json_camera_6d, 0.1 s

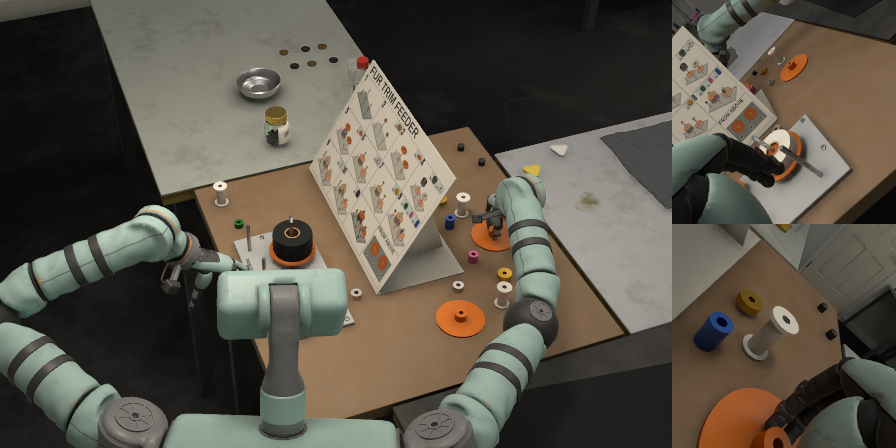R 320 12 2059, 0 73 68, -7 -68 73, 16, tips 13 24 104, 18 53 105, 3 53 105. L -201 125 1768, 0 73 68, -91 28 -30, 81, tips 13 11 103, 18 -89 104, 4 -89 106. Base. Camera 1428, 0 -73 -68
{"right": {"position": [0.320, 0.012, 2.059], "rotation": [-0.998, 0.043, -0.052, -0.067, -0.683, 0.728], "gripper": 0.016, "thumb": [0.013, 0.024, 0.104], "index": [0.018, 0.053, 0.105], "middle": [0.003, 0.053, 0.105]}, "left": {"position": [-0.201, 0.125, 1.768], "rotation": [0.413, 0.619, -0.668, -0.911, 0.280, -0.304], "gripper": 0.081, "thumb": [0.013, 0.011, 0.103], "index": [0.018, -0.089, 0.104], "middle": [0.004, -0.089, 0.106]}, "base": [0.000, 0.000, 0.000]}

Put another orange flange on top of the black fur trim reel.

{"right": {"position": [0.321, 0.012, 2.058], "rotation": [-0.998, 0.043, -0.052, -0.067, -0.682, 0.728], "gripper": 0.001, "thumb": [0.014, 0.034, 0.101], "index": [0.017, 0.045, 0.103], "middle": [0.004, 0.050, 0.104]}, "left": {"position": [-0.201, 0.125, 1.768], "rotation": [0.413, 0.619, -0.668, -0.911, 0.280, -0.304], "gripper": 0.081, "thumb": [0.013, 0.011, 0.103], "index": [0.018, -0.089, 0.104], "middle": [0.004, -0.090, 0.106]}, "base": [0.000, 0.000, 0.000]}
